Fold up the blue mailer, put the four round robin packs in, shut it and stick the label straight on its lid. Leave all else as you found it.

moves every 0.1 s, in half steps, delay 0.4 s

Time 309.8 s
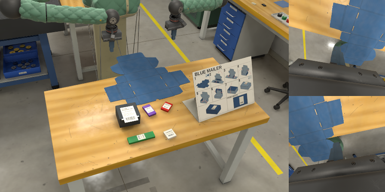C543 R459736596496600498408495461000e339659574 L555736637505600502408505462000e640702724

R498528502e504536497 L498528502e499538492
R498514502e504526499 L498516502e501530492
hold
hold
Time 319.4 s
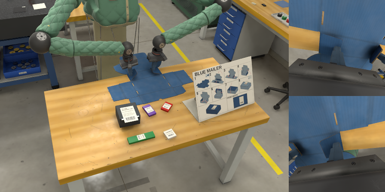C543 R485786609511599505408512462000e365699566 L527786627489599496408488462000e636687688

R489474451497500507500e496474499 L540474474503500493500
R492482471e496484499 L526482484501500496500
R496490488 L510490497
R498496498 L502494500
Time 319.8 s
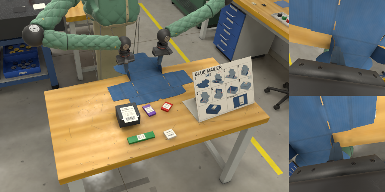C543 R480776599505600502408505461000e360690566 L539776624495600498408495461000e638679693

hold
hold
hold
hold
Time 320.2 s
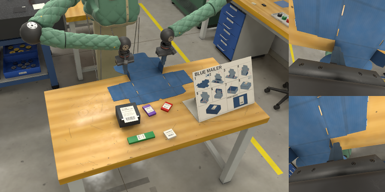C543 R479774596504600501408504461000e359687566 L541774622497600499408496461000e639677694

hold
L498498500
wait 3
R500502474498500502500 L524502482500500498500
R503506443 L551508460501500496500e497494492
R508510418499500504500 L568510443e495494491
R508512404499500504500 L577510432501500496500e497496490
